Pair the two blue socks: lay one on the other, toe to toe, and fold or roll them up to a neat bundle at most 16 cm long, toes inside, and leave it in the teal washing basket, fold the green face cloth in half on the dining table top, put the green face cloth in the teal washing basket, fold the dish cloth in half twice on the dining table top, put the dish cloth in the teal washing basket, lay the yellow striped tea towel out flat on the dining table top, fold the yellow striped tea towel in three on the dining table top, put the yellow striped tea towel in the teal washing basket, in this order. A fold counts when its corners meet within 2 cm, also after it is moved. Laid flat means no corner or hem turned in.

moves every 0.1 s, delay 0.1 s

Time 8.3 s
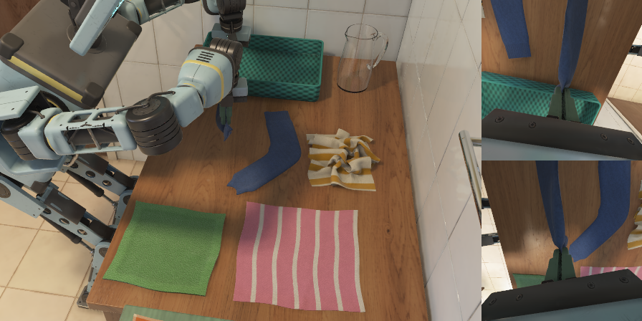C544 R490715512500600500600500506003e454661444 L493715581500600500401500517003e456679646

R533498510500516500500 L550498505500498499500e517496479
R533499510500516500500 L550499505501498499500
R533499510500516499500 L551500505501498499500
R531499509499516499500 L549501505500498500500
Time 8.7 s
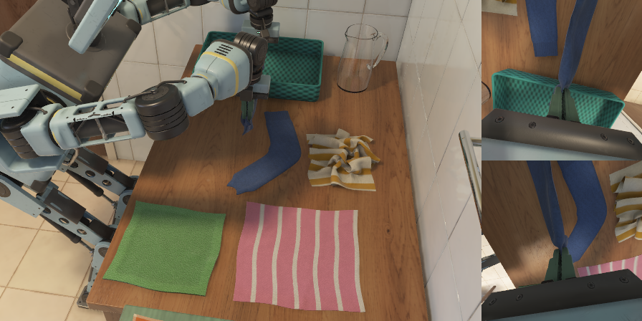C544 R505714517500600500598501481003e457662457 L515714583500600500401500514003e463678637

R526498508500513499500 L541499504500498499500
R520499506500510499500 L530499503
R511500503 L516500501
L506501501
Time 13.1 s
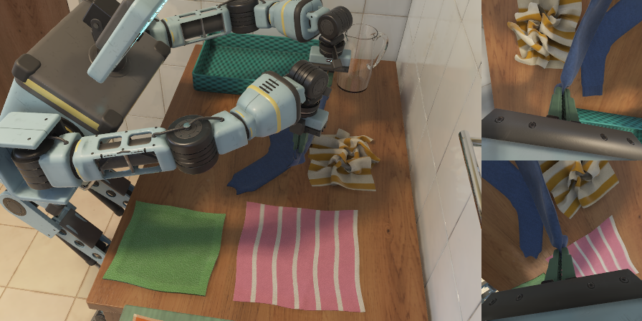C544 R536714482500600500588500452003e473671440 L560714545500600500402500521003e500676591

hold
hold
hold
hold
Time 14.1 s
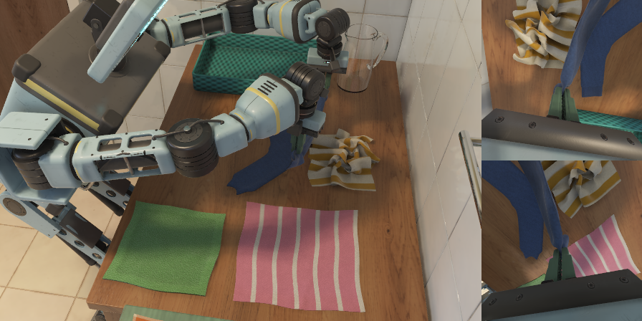C544 R534717483501600499587498451003e473672438 L558717546502600500402501519003e500677593

R477528507498504497500 L478527511499495496500
R476528508497505496500 L477528511499494495500
R475527509496506495500 L476528511499493494500
R475526509494507493500 L476526511500492491500
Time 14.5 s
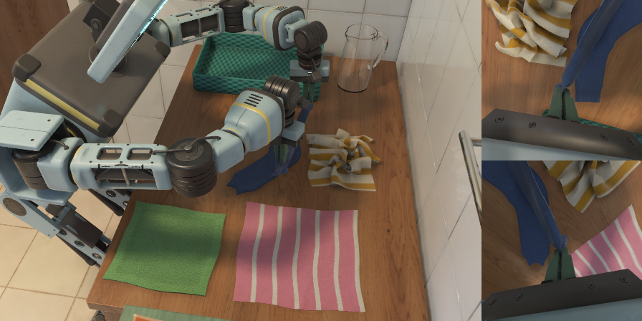C544 R526727486506600496584493446003e473677429 L550727550508600499401508513003e493684606

R475525509493507491500 L475525511500491489500
R474523509493508490500 L474524510500491488500e476506528
R473522509493508490500 L474524510500492488500e477504524
R473522509492507491500 L473523510500493488500
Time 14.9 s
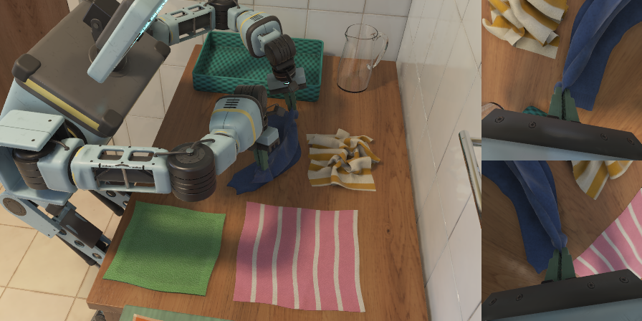C544 R513740490520597483574474438003e473679428 L537740555526597501403526498003e483688619

R473522510492507492500 L473522510500493489500
R475519509494506494500 L476518509501494491500
R479514508496504495517 L479514508501496493517
R485506505497502497500 L485507505
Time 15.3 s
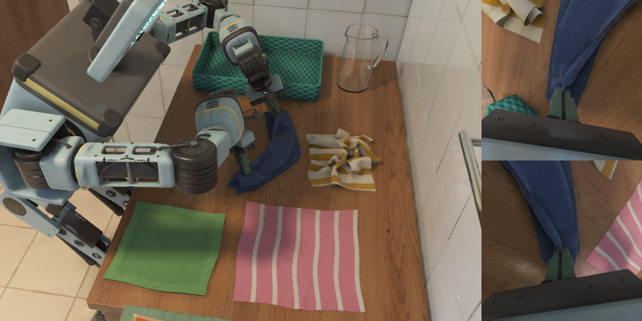C544 R502748495529592472564460435003e474682435 L526748559540591505409540490005e474691627

R491499503499501500531 L491500503500499499528
R494497502 L494497502
R494497502500500500500 L494497502
hold
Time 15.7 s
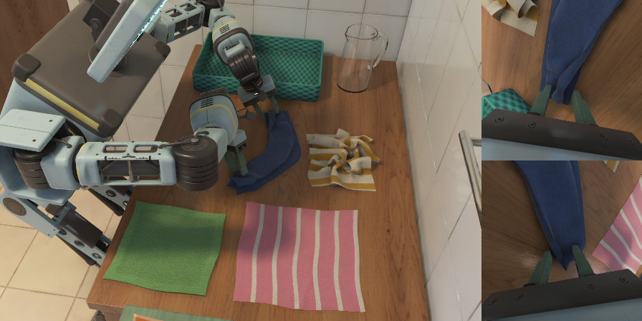C544 R497749496529591470563458435040e474682438 L521749561542590505410543489040e471691630

L499499501
hold
hold
R495489501504500504500 L496489501499500506500
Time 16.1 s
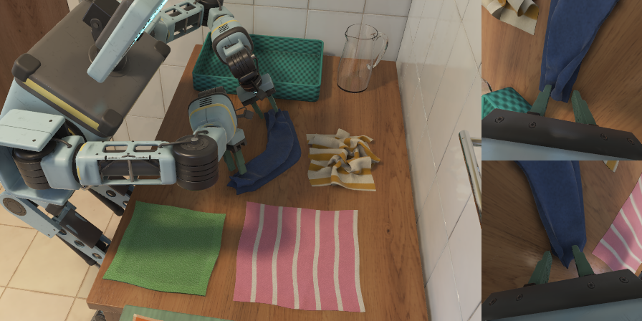C544 R497748496530591470563458435040e474682438 L521748561542591505410542489040e470691630

R491478500508500508503 L491479500498500511503
R489473486509500509500 L487475489498497512500
R487474469509500509500 L486478474497493512504
R489479454507500507500 L487484460497490510500e534497472
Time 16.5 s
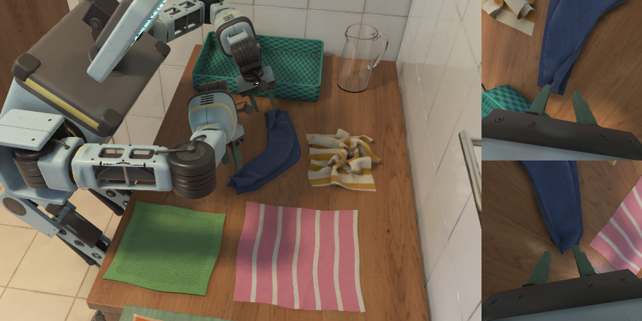C544 R493739492520596480567472431043e473680430 L516740558528596504405528484047e472688629

R491484445505500505505 L489491453498488507505e539498463
R491486442504500504500 L490494451498487505500e538501457
R491487441503500504503 L490495450498487505505e535502454
R492488441503500504500 L490495450498487505500e531501453
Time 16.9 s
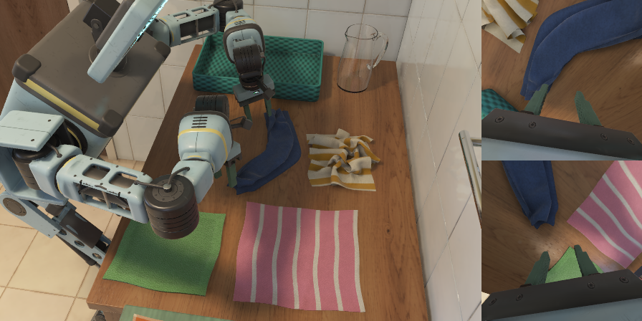C544 R488731468513599489569483429051e465678403 L511735538517598504408517466057e488688614

R492488441503500504503 L490495450497487505504e526501452
R492487442503500504500 L490495450497488504500e522500452
R492487442503500504503 L490495450497488505505e518500452
R492487442503500504500 L490495450497487505500e514500452
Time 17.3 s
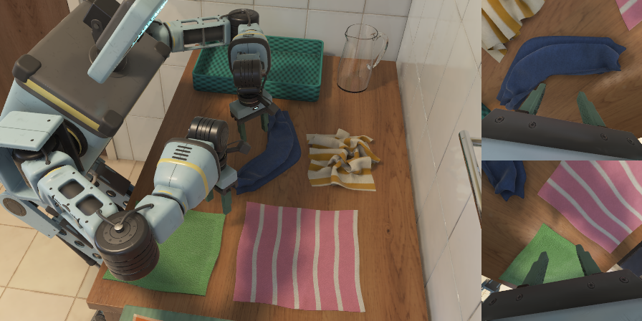C544 R485726442507600494570491429057e448677380 L507733515509600503415509448066e500688593

R492487442503500504503 L490496450498487504504e511500452
R493488446503500504500 L489500451498488504500e508502453
R494489453503500503500 L488503455498490503500
R496493471502500502500 L489510469500494500500
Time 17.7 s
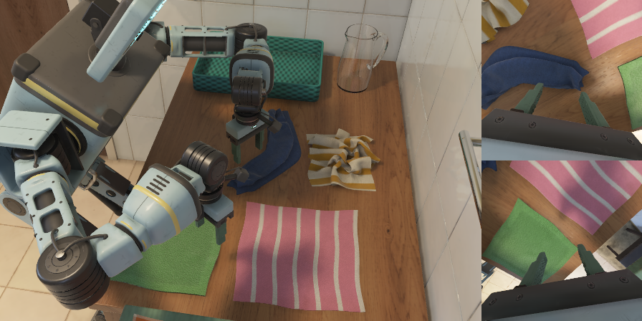C544 R481721420502600498570498429060e428677366 L503732496502600502425503434070e505688571

R499498489 L490516483502498498500
L494512494502500498500
R500500500 L499504499
hold
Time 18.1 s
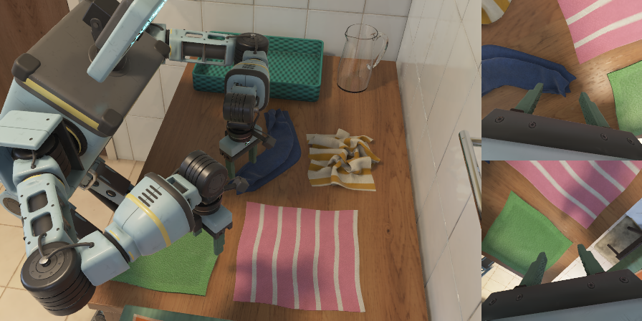C544 R480719412500600500570500429060e422677363 L499737487503600504429505430070e505691561

L500500500
L500502500
L498511502
L497521504
L497530504
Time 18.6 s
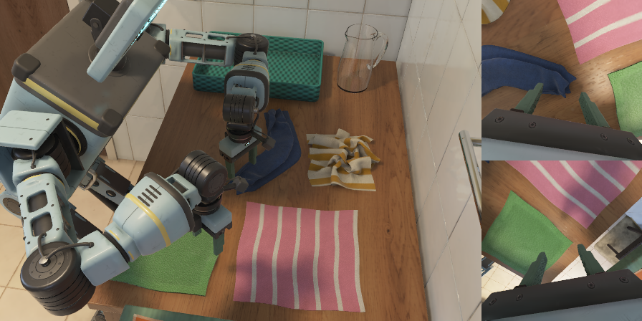C544 R480719412500600500570500429060e422677363 L498739487503600504428505430070e505692561

L498534503500501500500
L499530502
L500522501500500500483e499508502
L503511502
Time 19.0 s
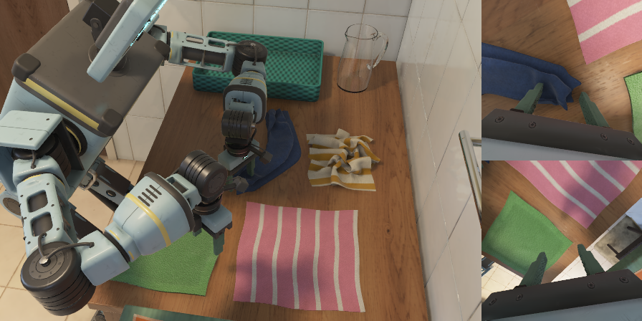C544 R480719412500600500570500429060e422677363 L497752488503600504428505431070e504700563

L506505505500500500471
L507505507500500500500
L506505507499500500490
L507506508500500501490
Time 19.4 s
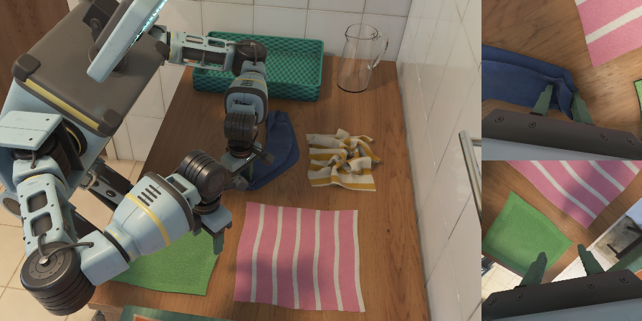C544 R480719412500600500570500429060e422677363 L499754490504600504428506431034e504699565

L508506508500500501490
L508506508500499501490
L507507508500500501491
L505507505500500501493
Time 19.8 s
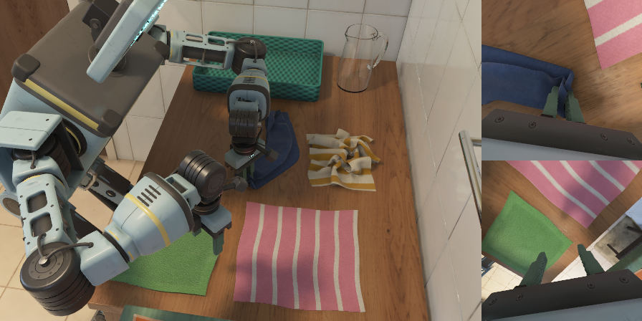C544 R480719412500600500570500429060e422677363 L502754492504600503428505431014e504699568

L502507503501500500495
hold
hold
L502499504499498501500
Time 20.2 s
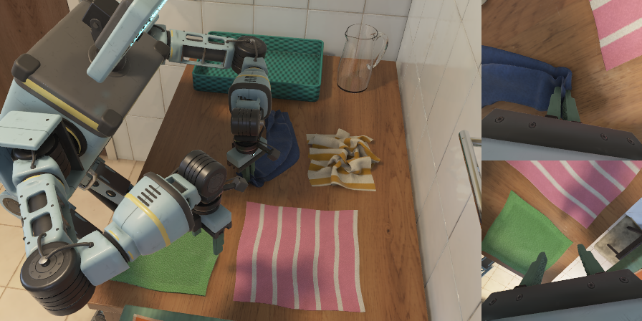C544 R480719412500600500570500429060e422677363 L503754494505600504428506431005e504699569

L503489507499495502500
L505476511499493502490
L506466513498492501500
L508463516498491502500e500480518
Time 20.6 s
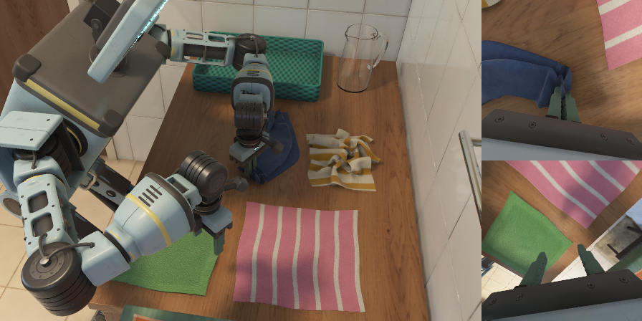C544 R480719412500600500570500429060e422677363 L504751496502600503431504428005e504697572

L509465520498490503500
L511471524494490504500
L513477528490490505500
R500500501 L514482531489490507500
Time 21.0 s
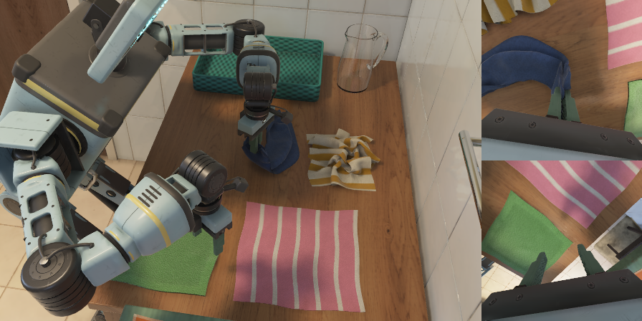C544 R480719412500600500570500429060e422678363 L509734505498600497443497418005e503690583

L515488533489490507500
L516494533489490506500
L516499534489491506500
L516504534488491505500e475503539
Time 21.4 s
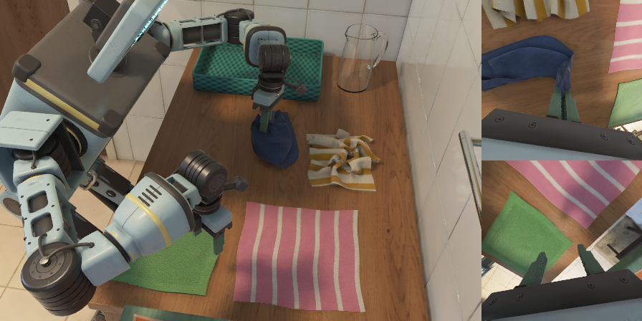C544 R480719412500600500570500429060e422678363 L515728519491597479458477412004e495691602

L515509533487490504500
L515514531487489504500
L514520529488489504500
L513526524489488503500
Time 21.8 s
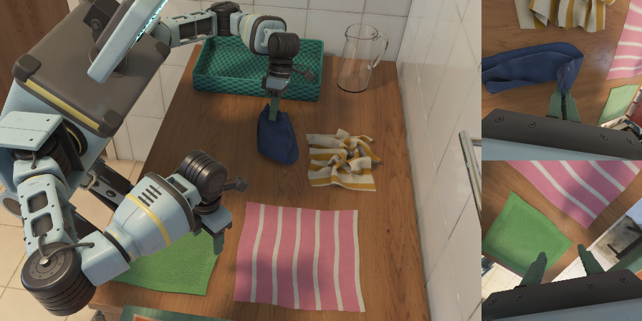C544 R480719412500600500570500429060e422678363 L521731532488592462471460413004e484694618

L511530519491488502500
L508530515493489501500
L506525511494491501518
L504513511497495501500
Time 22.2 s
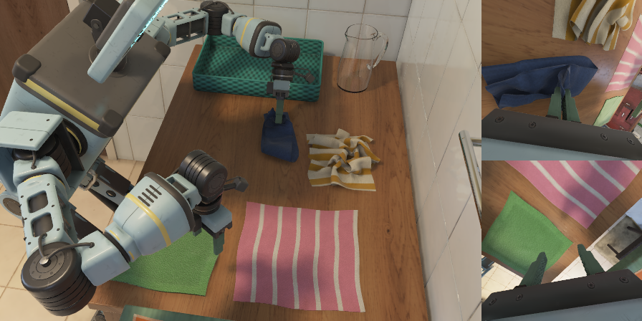C544 R480719412500600500570500429060e422678363 L527744543494584446490445417004e474698626

L502503513499498500537
L501498514
L500497512
L500498508
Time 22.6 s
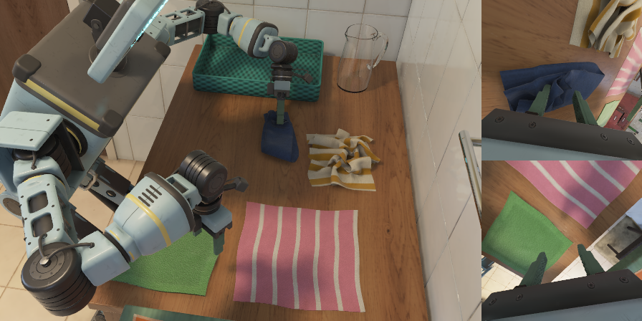C544 R480719412500600500570500429060e422678363 L528747548496582443494442418045e471698629

hold
hold
hold
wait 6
L501498514505500500500
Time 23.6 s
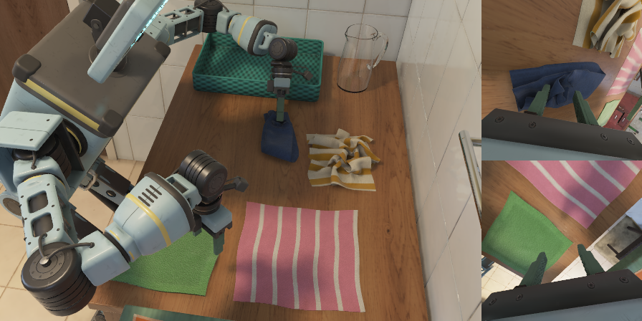C544 R480719412500600500570500429060e422678363 L528747550496582443494443418045e470697630

L502494527512500500500
L502481531521500499500
L500471528528499498515
L495478522530490500500e512487493
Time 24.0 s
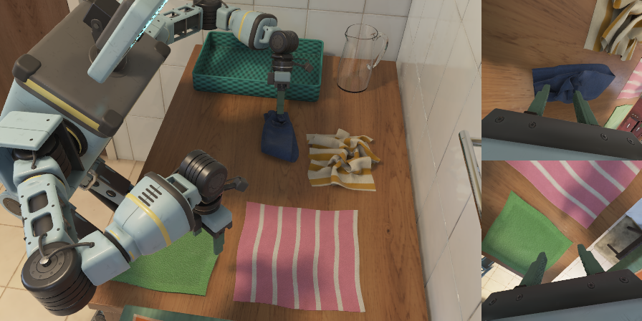C544 R480719413500600500570500429060e422678363 L529743560497591458494458409045e470694630

L492492517528481501500
L494498510517486500500
hold
hold
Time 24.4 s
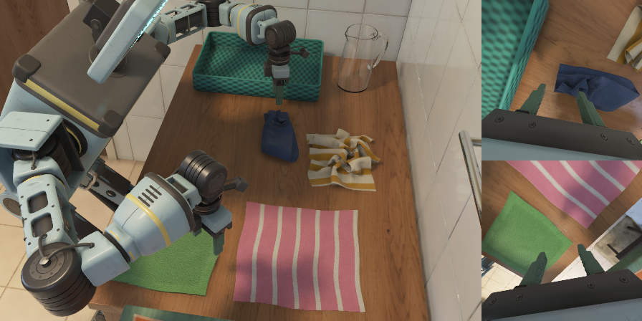C544 R480719412500600500570500429060e422678363 L527737567501600494511494401060e474691627

hold
hold
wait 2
L501511497500505500500
L501523494500510500500
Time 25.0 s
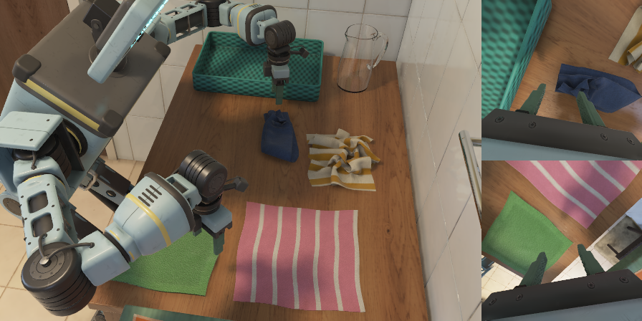C544 R480719412500600500570500429060e422678363 L527737567501600494511494401060e474691627

L502532494500509500500
L502534496500506500500
L501529498
L500521499500501500485
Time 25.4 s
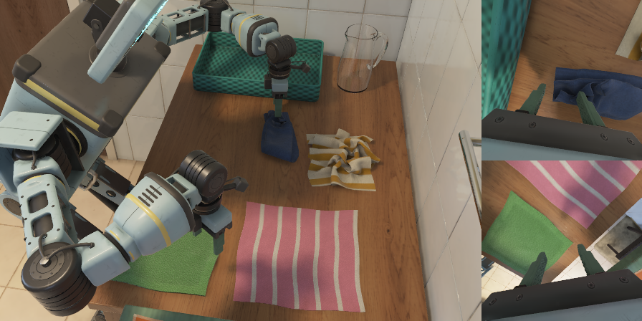C544 R480719412500600500570500429060e422678363 L527749565500600494499494400060e475695626

L500512497
L499505495501500500478
L499506494
L499506494501500500490
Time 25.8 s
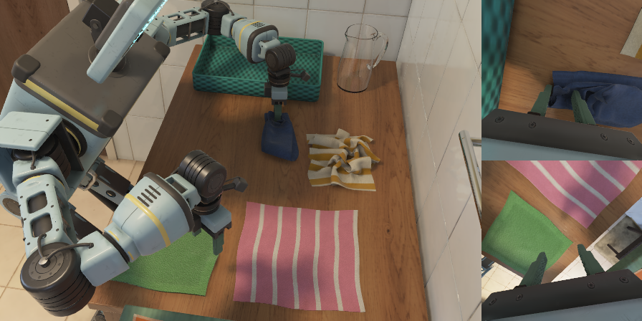C544 R480719412500600500570500429060e422678363 L527754563500600493498493400032e476697625

L499507492501500500490
L499507493501500501490
L499507492501500501490
L499508493501500501493
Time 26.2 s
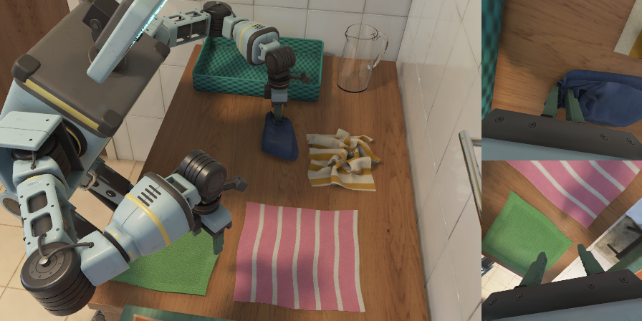C544 R480719412500600500570500429060e422678363 L527754560500600493498493400013e478697623

L499508495501500500494
hold
hold
hold
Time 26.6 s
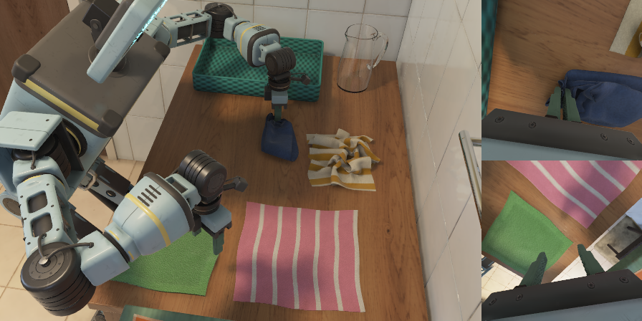C544 R480719412500600500570500429060e422678363 L527754558501600494498494400006e479698622

L499499495501500501500e504496497
L499489491502500501500
L500475487503500500490
L499465484504500500500
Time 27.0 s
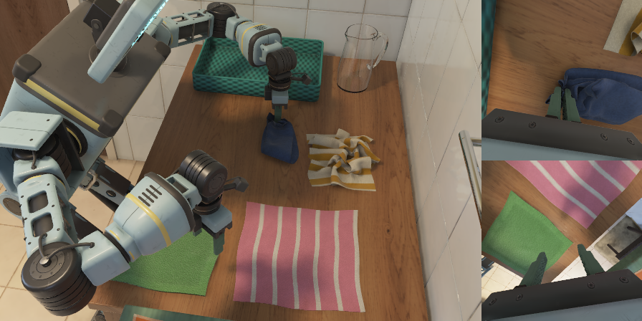C544 R480719412500600500570500429060e422678363 L527750556500600496498496400005e481697620

L499465478508500500500
L500471472513500500500
L500479466516500500500e533482454
L499487463518500500500e532470448
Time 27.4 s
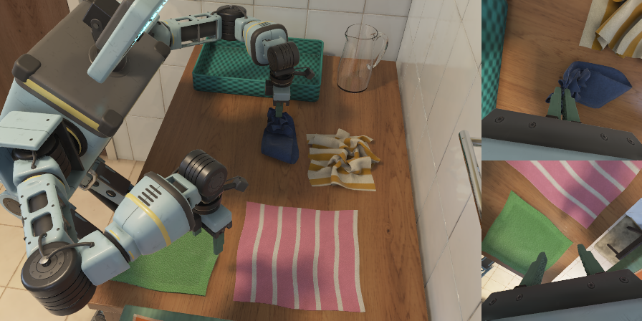C544 R480719412500600500570500429060e422678363 L527738547500600508498508400004e490693610

L499496463519500500500e528467442
L499504463519500500500e522469438
L500513465519500499500e516475435
L500520469518500499500e510483435
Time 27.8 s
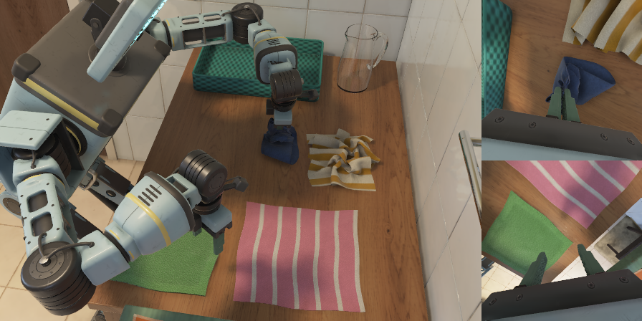C544 R480719412500600500570500429060e422677363 L527736529500592539499539408004e502680584

L500524479515501500500e504489446
L500523488510501500518e501495459
L499515490505500500500e499498475
L499504487501500500535
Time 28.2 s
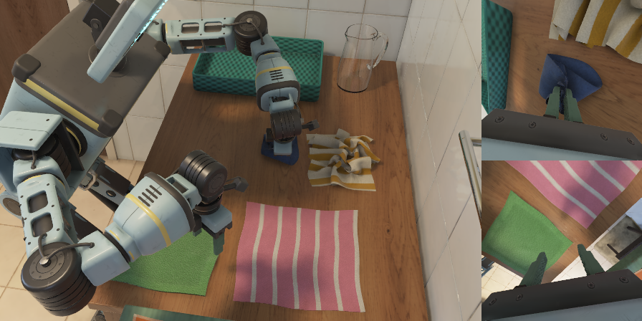C544 R480719412500600500570500429060e422677363 L527746520501582557498557418016e505675560

L499499486500500500500
L500498487
L500498492
hold
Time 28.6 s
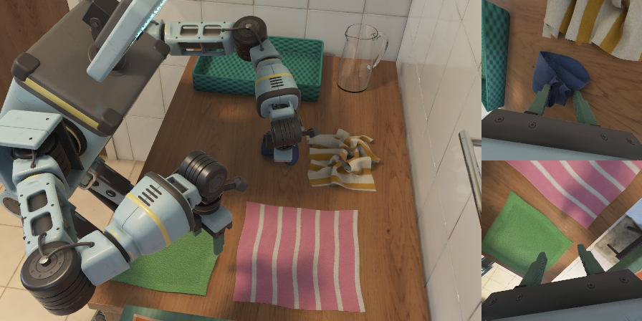C544 R480719412500600500570500429060e422677363 L526745515501582558499558418044e505675553

L500500500
hold
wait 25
L500499487495500500500
L500495475489500500500
